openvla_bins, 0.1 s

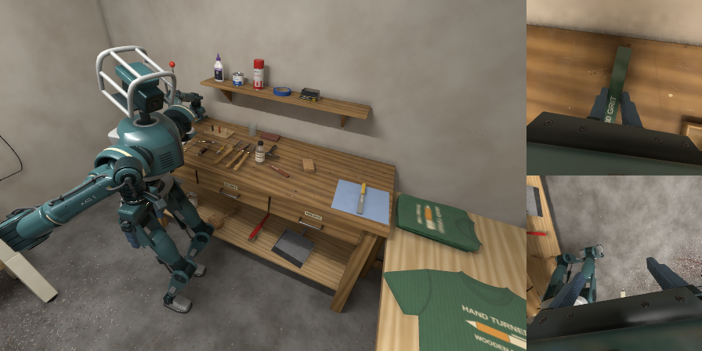R -344 158 731, -5 80 59, -23 57 -79, 110. L -494 -452 1915, -2 49 87, 86 46 -24, 24. Base. Camera 836, 5 -80 -59

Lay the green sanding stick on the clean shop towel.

128 128 128 128 128 128 255 131 126 123 128 128 128 0 128 128 128
